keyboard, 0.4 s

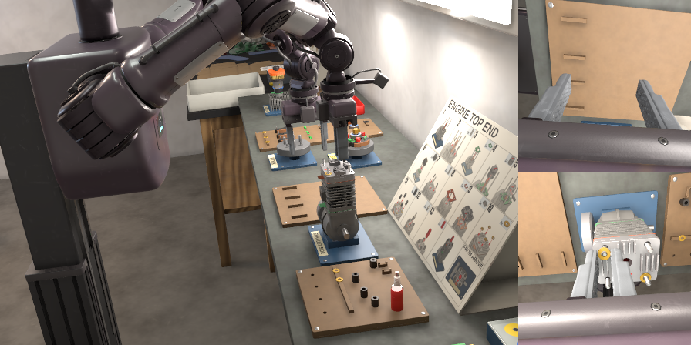R 127 438 1150, 0 100 0, 9 0 -100, 13. L 69 501 1372, 0 100 0, 100 0 9, 69. Base. Camera 630, -4 38 93, 99 11 0

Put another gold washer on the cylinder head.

R> f3 x4
